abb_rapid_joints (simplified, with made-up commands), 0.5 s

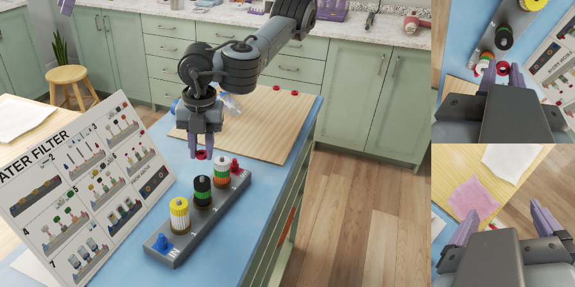R joints -8 2 12 128 23 -92 -17, 429 -382 353, 46 -14 -88, -29 -96 0, 94. L joints 8 -1 19 84 -68 -94 90, 439 279 161, 0 -1 -100, 65 -76 0, 25. Torso joints 757. Base. Camera 839 780 638, -54 -61 -58, -74 67 -1
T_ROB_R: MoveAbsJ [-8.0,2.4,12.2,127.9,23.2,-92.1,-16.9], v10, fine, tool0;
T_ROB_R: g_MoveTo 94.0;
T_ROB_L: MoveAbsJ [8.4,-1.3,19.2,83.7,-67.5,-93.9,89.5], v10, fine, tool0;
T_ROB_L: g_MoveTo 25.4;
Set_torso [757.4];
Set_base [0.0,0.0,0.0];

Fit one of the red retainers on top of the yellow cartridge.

T_ROB_R: MoveAbsJ [-8.0,2.4,12.3,127.9,23.2,-92.2,-17.0], v10, fine, tool0;
T_ROB_L: MoveAbsJ [25.1,10.3,8.2,59.5,-54.8,-82.7,83.7], v300, fine, tool0;
T_ROB_L: g_MoveTo 16.9;
Set_base [0.2,0.1,0.0];
